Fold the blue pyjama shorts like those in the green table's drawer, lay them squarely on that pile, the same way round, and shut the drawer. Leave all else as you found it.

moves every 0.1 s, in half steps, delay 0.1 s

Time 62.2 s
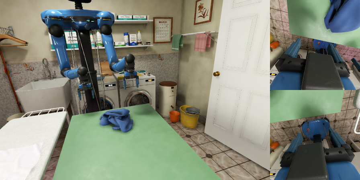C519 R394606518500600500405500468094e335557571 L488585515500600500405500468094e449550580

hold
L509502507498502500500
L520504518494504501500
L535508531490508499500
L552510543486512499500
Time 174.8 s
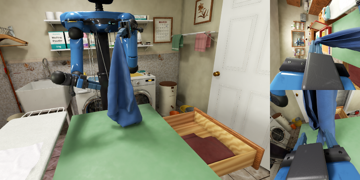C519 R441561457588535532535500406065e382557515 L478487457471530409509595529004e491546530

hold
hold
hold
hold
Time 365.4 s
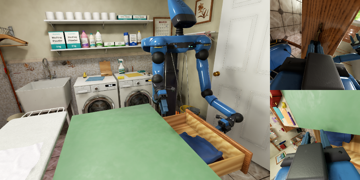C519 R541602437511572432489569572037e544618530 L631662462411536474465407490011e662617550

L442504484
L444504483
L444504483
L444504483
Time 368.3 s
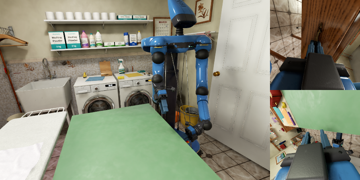C519 R541602437511572432489569572037e544618530 L566662443410536474465407490011e639604526

L490504497
L490504497
L490504497
L490504497
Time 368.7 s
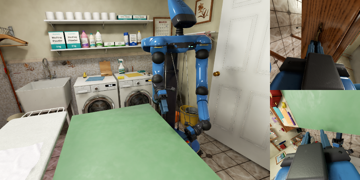C519 R541602437511572432489569572037e544618530 L564662443410536474465407490011e638603525

L487504495
L487504495
L490504497
L490504497
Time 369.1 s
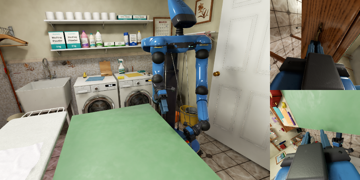C519 R541602437511572432489569572037e544618530 L562662442410536474465407490011e636601523

L490504497
L490504497
L490504497
L490504497
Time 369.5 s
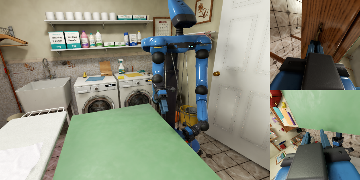C519 R541602437511572432489569572037e544618530 L560662441410536474465407490011e635600521

L490504497
L490504497
L500500500500500500500
L500502500
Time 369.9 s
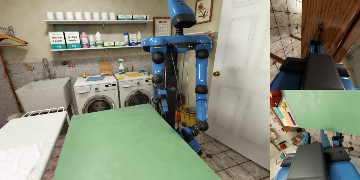C519 R541602437511572432489569572037e544618530 L559662441410536474465407490011e634599520

hold
hold
hold
hold
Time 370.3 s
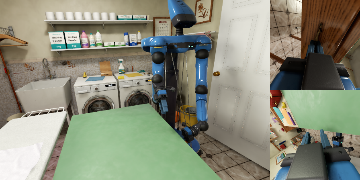C519 R541602437511572432489569572037e544618530 L559662441410536474465407490011e634599520

L500500500
hold
hold
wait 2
L500500500500500500525
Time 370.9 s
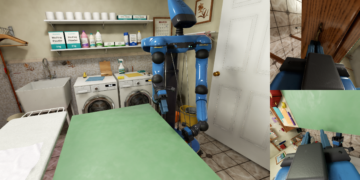C519 R541602437511572432489569572037e544618530 L559662441410536474465407490011e634599521

hold
hold
hold
hold
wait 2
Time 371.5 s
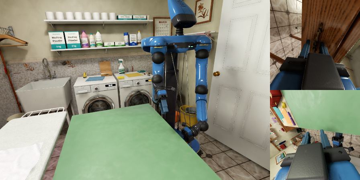C519 R541602437511572432489569572037e544618530 L559662441410536474465407490036e634599520

hold
L512496503500500498500
L529492507500498498504
L544486514
L554476517500500500509
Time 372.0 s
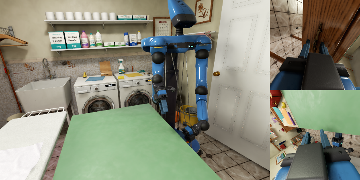C519 R541602437511573432489569572037e544618530 L563661442411537474464407490036e639605528

L556472519
L554472519500500502514
L554470519
L552468519500502500506
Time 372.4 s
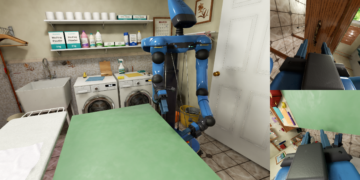C519 R541602437511572432489569572037e544618530 L574655446411537474465407490050e644611536

L552468519
L552466519500500500506
L550464519
L550462519500500502505
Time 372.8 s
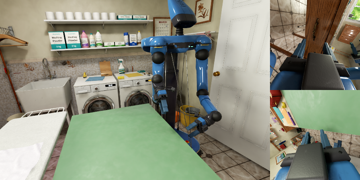C519 R541602437511572432489569572037e544618530 L586648450411537474464407490062e649615544

L548462519
L546462520500502500503
L538468516
L525476512
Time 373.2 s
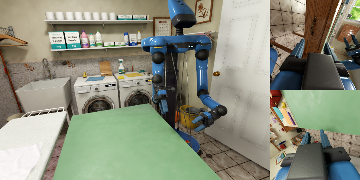C519 R541602437511572432489569572037e544618530 L598639455411537474464407490070e654617550

L511488505
L502496502
hold
L500500500
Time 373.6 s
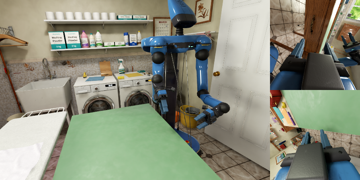C519 R541602437511572432489569572037e544618530 L600636456411537474464407490070e654618551

hold
hold
hold
hold
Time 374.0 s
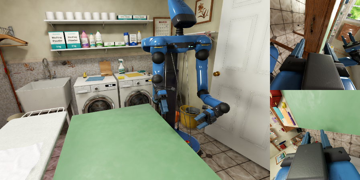C519 R541602437511572432489569572037e544618530 L601636456411537474464407490070e654618551

hold
hold
hold
hold
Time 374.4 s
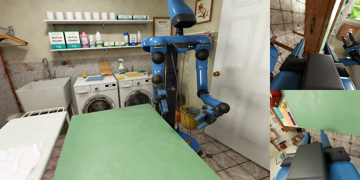C519 R541602437511572432489569572037e544618530 L600636456411537474464407490070e654618551

done
